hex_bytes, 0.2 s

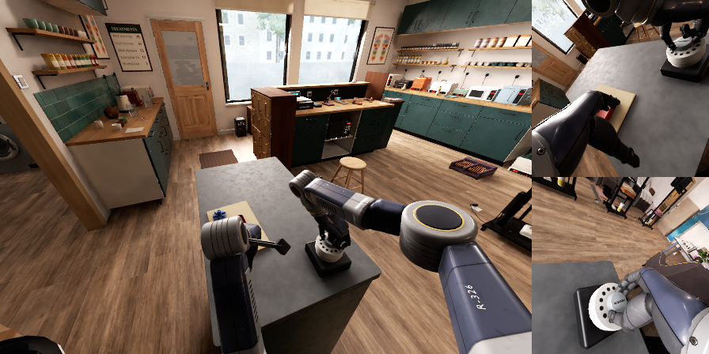R 221 524 415, 1 100 1, 89 0 -45, 32, tips 18 22 124, 23 70 125, 6 70 125, -10 40 62, -21 39 56. L -38 478 331, 0 100 0, -17 0 -98, 96, tips 15 12 123, 21 -106 124, 4 -106 125, -13 -107 122, -28 -104 102. Base. Camera 1489, 0 54 84, 100 0 0

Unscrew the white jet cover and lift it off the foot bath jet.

7F78007F17FB7F14B0D157EB7EC80A8008008008008008008047FF7ED7F88017EB800800800800800800000800800800800800800800800800800800800800800800800800800
